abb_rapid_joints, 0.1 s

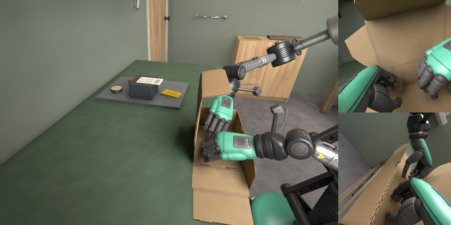R joints 51 33 -63 90 69 -51 -52, 513 -29 20, 31 -1 -95, 3 100 0, 30, tips 15 25 124, 21 70 125, 4 70 125, -13 70 121, -27 72 110. L joints 7 21 -23 107 8 -37 42, 530 84 37, 35 -43 -83, -93 -9 -35, 20, tips 15 -29 124, 21 -64 125, 4 -64 126, -12 -65 122, -27 -67 109. Torso joints 283. Base. Camera 620 532 425, 9 -85 -51, -99 -11 2
T_ROB_R: MoveAbsJ [50.6,32.9,-62.9,89.6,69.0,-51.3,-51.5], vmax, fine, tool0;
T_ROB_R: g_MoveTo 30.1;
T_ROB_R: Set_thumb [15.5,24.6,124.2];
T_ROB_R: Set_index [21.1,69.8,125.3];
T_ROB_R: Set_middle [4.2,69.6,124.8];
T_ROB_R: Set_ring [-12.7,69.9,121.5];
T_ROB_R: Set_little [-27.5,71.7,109.5];
T_ROB_L: MoveAbsJ [6.7,20.7,-22.8,106.9,8.1,-37.5,42.3], vmax, fine, tool0;
T_ROB_L: g_MoveTo 19.7;
T_ROB_L: Set_thumb [14.9,-29.3,124.4];
T_ROB_L: Set_index [20.6,-63.7,125.3];
T_ROB_L: Set_middle [3.8,-64.5,125.6];
T_ROB_L: Set_ring [-12.2,-65.0,121.8];
T_ROB_L: Set_little [-27.2,-67.3,109.4];
Set_torso [283.0];
Set_base [0.0,0.0,0.0];

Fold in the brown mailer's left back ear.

T_ROB_R: MoveAbsJ [50.5,32.0,-63.8,88.0,67.9,-51.3,-51.4], vmax, fine, tool0;
T_ROB_R: g_MoveTo 37.5;
T_ROB_R: Set_thumb [15.3,24.4,124.2];
T_ROB_R: Set_index [23.0,83.7,127.0];
T_ROB_R: Set_middle [4.2,69.8,124.9];
T_ROB_R: Set_little [-27.3,72.4,109.5];
T_ROB_L: MoveAbsJ [10.8,34.9,-24.4,106.6,33.4,-36.6,36.7], vmax, fine, tool0;
T_ROB_L: g_MoveTo 19.9;
T_ROB_L: Set_thumb [14.6,-29.2,125.1];
T_ROB_L: Set_index [20.6,-64.1,125.4];
T_ROB_L: Set_middle [3.9,-63.9,125.6];
T_ROB_L: Set_ring [-12.2,-64.4,121.8];
T_ROB_L: Set_little [-27.3,-67.6,109.2];
